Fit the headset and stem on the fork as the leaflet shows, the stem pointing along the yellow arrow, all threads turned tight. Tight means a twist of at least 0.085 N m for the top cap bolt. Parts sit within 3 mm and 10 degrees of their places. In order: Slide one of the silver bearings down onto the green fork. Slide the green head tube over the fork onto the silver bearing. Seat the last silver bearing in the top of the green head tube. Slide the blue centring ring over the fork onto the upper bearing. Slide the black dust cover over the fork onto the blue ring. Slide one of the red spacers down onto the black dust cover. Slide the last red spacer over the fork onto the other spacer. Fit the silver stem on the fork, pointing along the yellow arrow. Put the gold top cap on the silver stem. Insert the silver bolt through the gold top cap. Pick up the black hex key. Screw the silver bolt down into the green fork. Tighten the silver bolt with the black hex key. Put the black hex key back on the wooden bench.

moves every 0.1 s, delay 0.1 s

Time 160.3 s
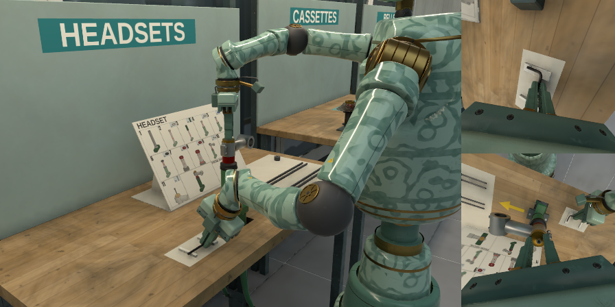C518 R494575525500600500511500401021e545513575 L479635481460586531569550448004e535573402

R500499500500445501500
R500500500500446501500
R500500500500446501500
R500499500500446501500
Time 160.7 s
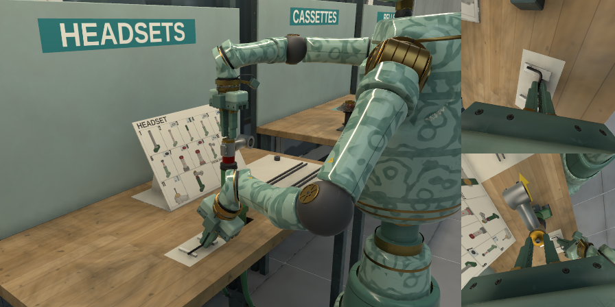C518 R494575525500600500587500451021e545521576 L479635481460586531569550448004e535573402

R500499500501445501500
R500499500501445501500
R501499500500446501500
R501500500500446501500
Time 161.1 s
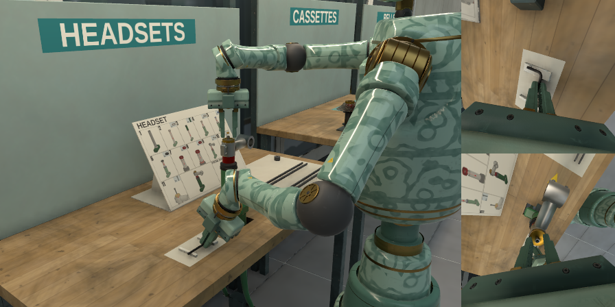C518 R494575525500600500598500522021e545527576 L479635481460586531569550448004e535573402

R500500500500446501500
R500499500501445501500
R500499500501445501500
R500499500500446501500
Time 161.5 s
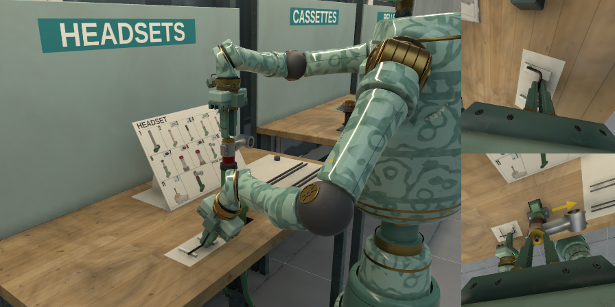C518 R494575525500600500540500592021e545533574 L479635481460586531569550448004e535573402

R500500500500445501500
R500501500501445501500
R500501500501445501500
R500501500500446501500
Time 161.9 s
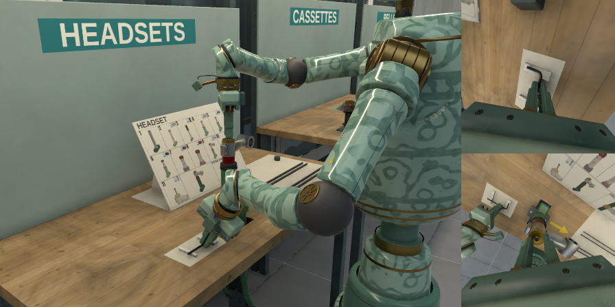C518 R494575525500600500468500595021e546538572 L479635481460586531569550448004e535573402

R500501500500450501500e500508496
R500500500501469500500
R500499500500489500500
hold
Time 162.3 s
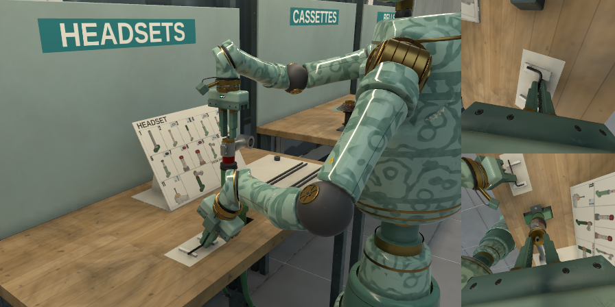C518 R494575525500600500421500561021e546540571 L479635481460586531569550448004e535573402

hold
R501500500
R501501500500500500479
hold
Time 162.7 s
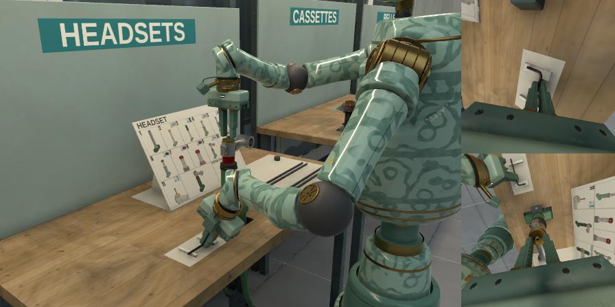C518 R494575525500600500421500561020e546541571 L479635481460586531569550448004e535573402

hold
hold
R501500500500504500500
R501500500500523499500
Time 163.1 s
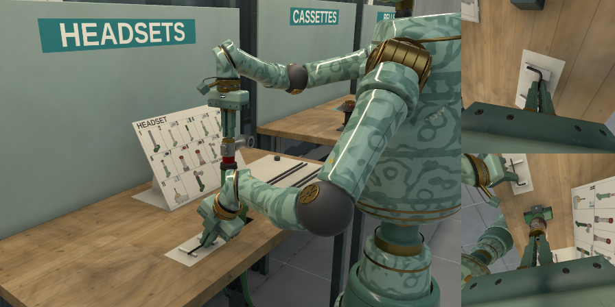C518 R494575525500600500422500563008e546541571 L479635481460586531569550448004e535573402

R501500500500544499500
R501500500500553499500
R501500500500554499500
R500501500500554499500
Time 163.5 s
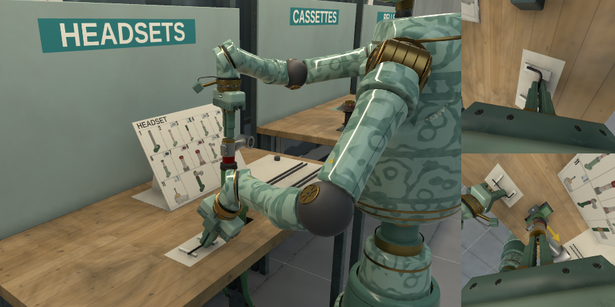C518 R494575525499600500485500599008e545535574 L479635481460586531569551448004e535573402

R500501501500555499500
R501501501500555499500
R501501502500555499500
R501501502500555498500
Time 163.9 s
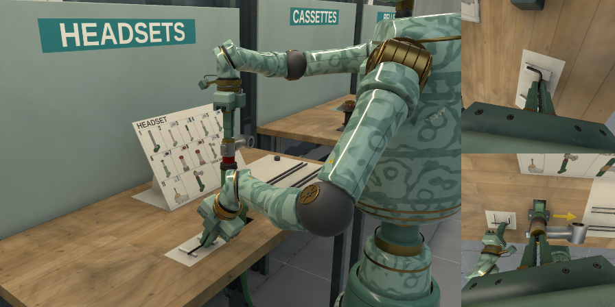C518 R494575524499600500555501584008e545528576 L479635481460586531569551448004e535573402

R501501502500555498500
R502501502500555499500
R502501502500554499500
R503502503500554498500
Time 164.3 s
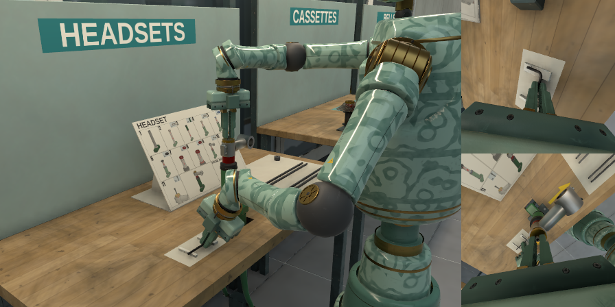C518 R493575524499600499599501515008e545522576 L479635481460586531569551448004e535573402

R503502503500555498500
R504502502500555497500
R504502502500554497500
R505502502501554497500
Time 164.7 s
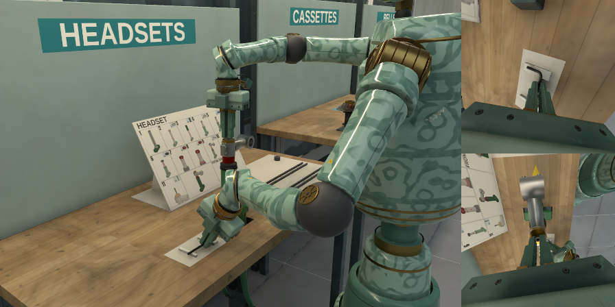C518 R493575524499600499577500436008e545515576 L479635481460586531569550448004e535573402

R505502502501555497500
R506502501500555498500
R506503501500554498500
R506503501500554497500
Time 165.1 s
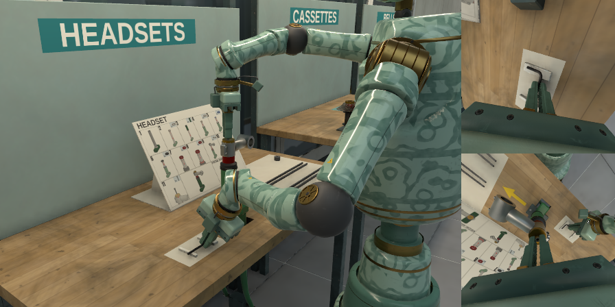C518 R493575525498600500504500400008e546508574 L479635481460586531569550448004e535573402

R506503500500554497500
R506503500500555497500
R506503500500554497500
R506503499500554498500e501491494
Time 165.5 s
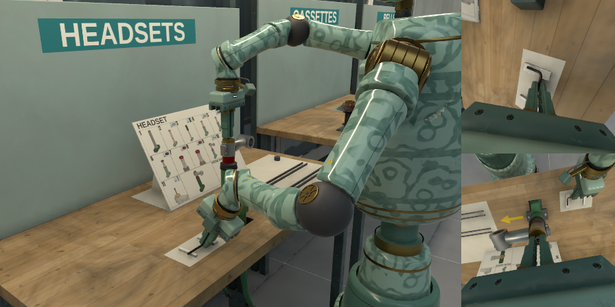C518 R493575525499600500428499430008e547501571 L479635481460586531569550448004e535573402

R506503499500550498513e501493495
R505503499500531498500
R504503499500510499500
hold
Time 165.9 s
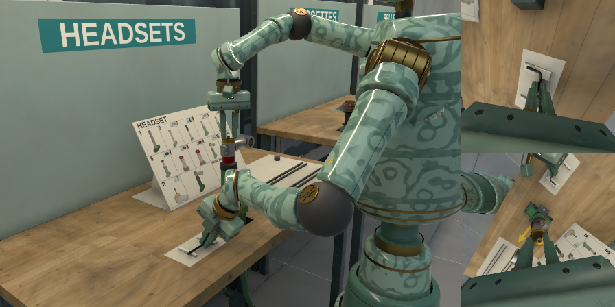C518 R494576525500600500402500482021e547499570 L479635481460586531569551448004e535573402

R500499500500496500500
R500498500500476500500
R500497500500455500500
R500498500500447500500
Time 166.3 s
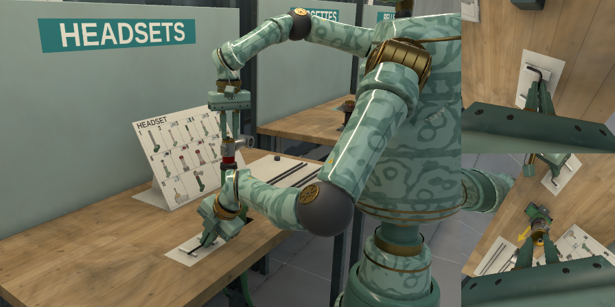C518 R494575525500600500414500449021e546502572 L479635481460586531569551448004e535573402

R500499500500445501500
R500500500499445501500
R500500500500445500500
R500499500500446501500
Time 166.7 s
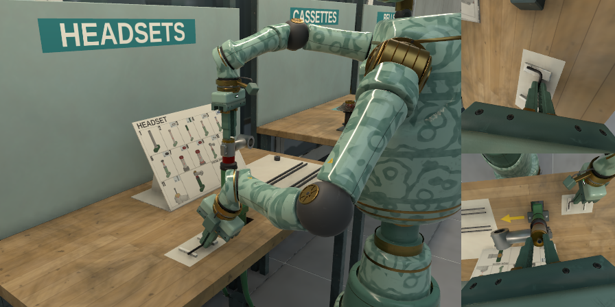C518 R494575525500600500470500405021e545510575 L479635481460586531569550448004e535573402

R500499499500446501500
R500500500500445501500
R500500500500446501500
R501500500501445501500
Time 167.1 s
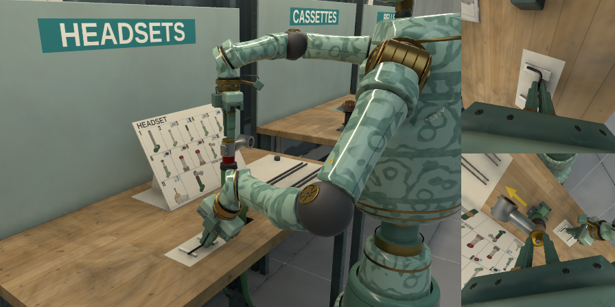C518 R494575525500600499551499414021e545517576 L479635481460586531569550448004e535573402

R500500500501445501500
R500500500500445501500
R500500500500445501500
R500499500501445501500
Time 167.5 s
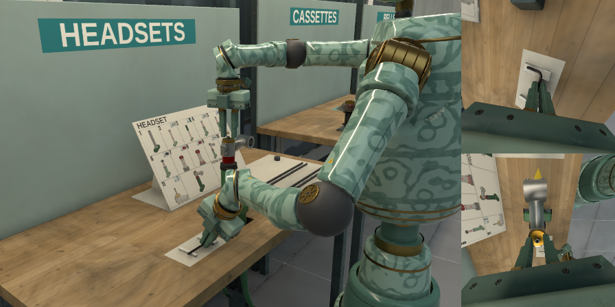C518 R494575525500600499598500480021e545524577 L479635481460586531569550448004e535573402

R500499500501446501500
R500500500500446500500
R500500500500446500500
R500500500500445501500
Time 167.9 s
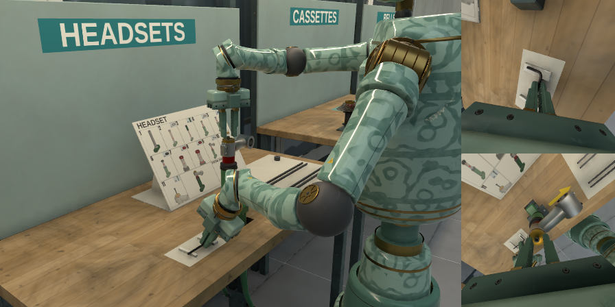C518 R494575525501600500581500559021e545530575 L479635481460586531569550448004e535573402

R501500500500445501500
R501499500500445501500
R500499500500446501500
R500501500501445501500
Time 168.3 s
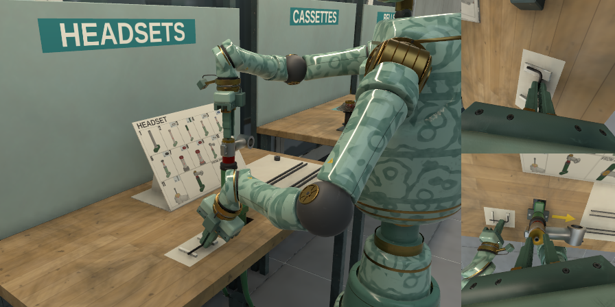C518 R494575525501600500510500599021e545536573 L479635481460586531569550448004e535573402

R500502500501445501500
R500501500500445501500
R500501500500449501500e501508497
R500501500500469501500
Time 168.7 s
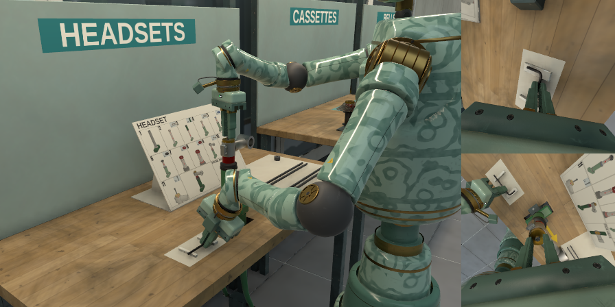C518 R494576525500600500433500574021e546541571 L479635481460586531569550448004e535573402

hold
R500500501500499500500
hold
R500500500500500500479
hold
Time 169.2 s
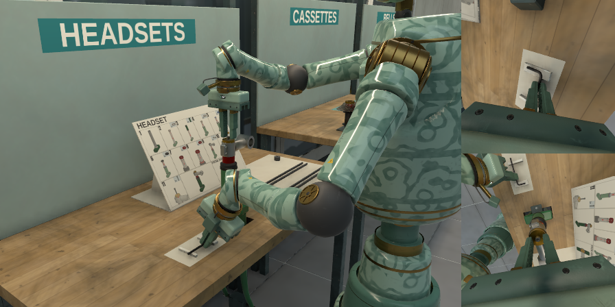C518 R494576525500600500421500561021e546541571 L479635481460586531569550448004e535573402

hold
hold
R501500500500504500500
R501500500500523500500
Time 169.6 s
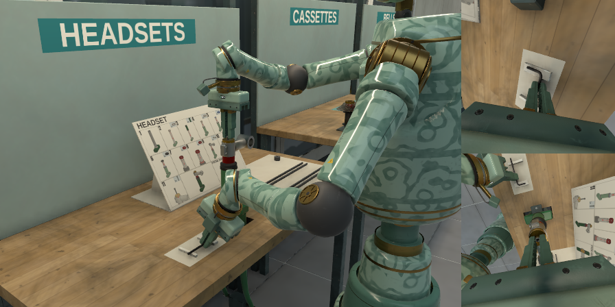C518 R494576525500600500422500563008e546541571 L479635481460586531569550448004e535573402

R501500500500544499500
R501500500500553499500
R500500500500555499500
R500500501500555499500
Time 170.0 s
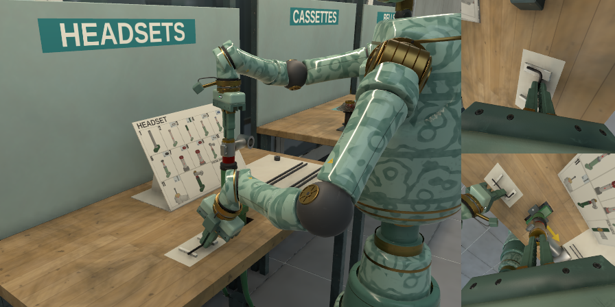C518 R494576525500600500475500597008e545535574 L479635481460586531569551448004e535573402

R500500501499554499500
R500500501500555499500
R501500502500555499500
R501500502500554499500
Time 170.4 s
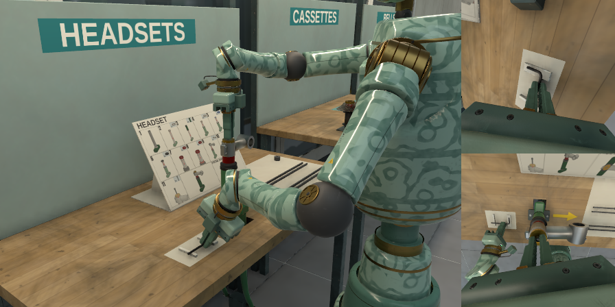C518 R494576524500600499555501583008e545529576 L479635481460586531569551448004e535573402

R501501502500555498500
R502501502500555498500
R502501503501554498500
R503501503501555498500
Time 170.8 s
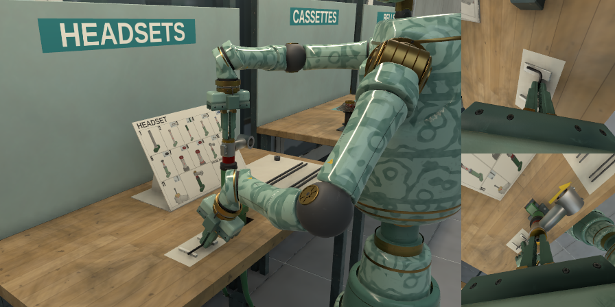C518 R493576524499600499599501515008e545522576 L479635481460586531569551448004e535573402

R503501503501555498500
R504501502500555498500
R504501502500555497500
R505502502500554497500
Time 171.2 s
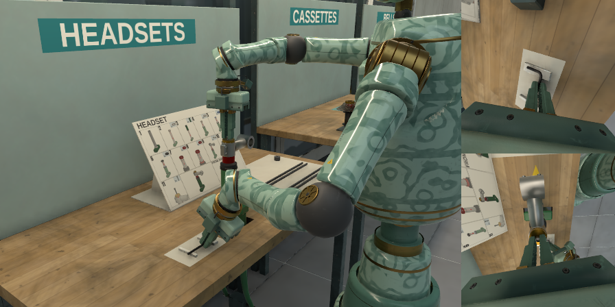C518 R493576524499600499570500429008e545515576 L479635481460586531569550448004e535573402

R505502502501555497500
R505502502500555497500
R506502501500554498500
R506502501500554498500
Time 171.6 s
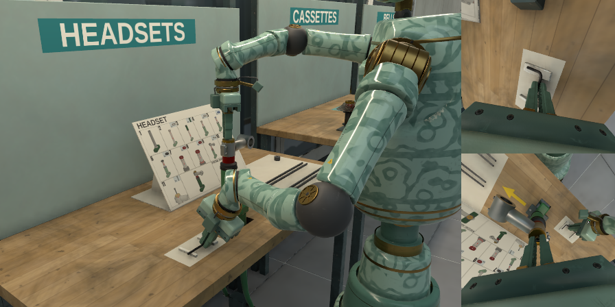C518 R493576525498600499504499400008e546509575 L479635481460586531569550448004e535573402

R506502500500555497500
R506502500500555497500
R506503500500554497500
R506503499500554497500
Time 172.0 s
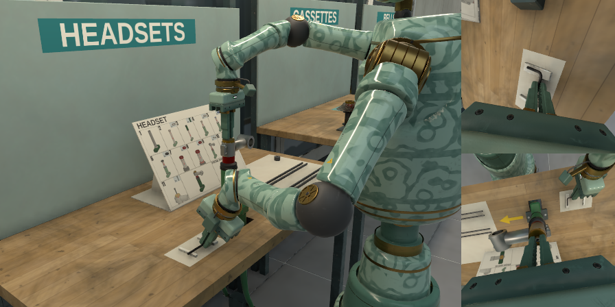C518 R493575525498600500422498438008e546502572 L479635481460586531569550448004e535573402

R506503499500551497513e501493494
R505503499500531498500e500499498
hold
R501500500500501499500
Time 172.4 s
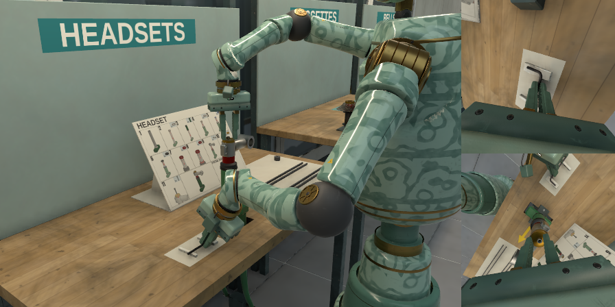C518 R494576525499600500402499482021e547500570 L479635481460586531569551448004e535573402

R501500500500496499500
R501498500500477500500
R500497500500456501500
R500498500500447501500
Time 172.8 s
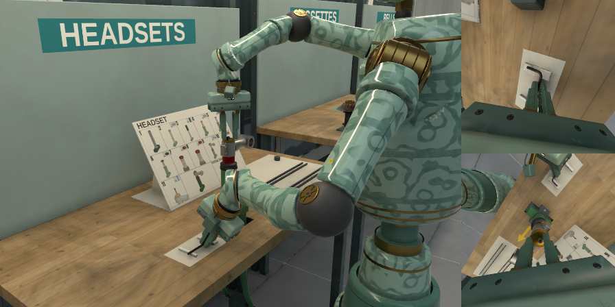C518 R494576525500600500409500459021e546503572 L479635481460586531569551448004e535573402

R500499500500445500500
R500499500500445500500
R500500500500446501500
R500500500500445501500
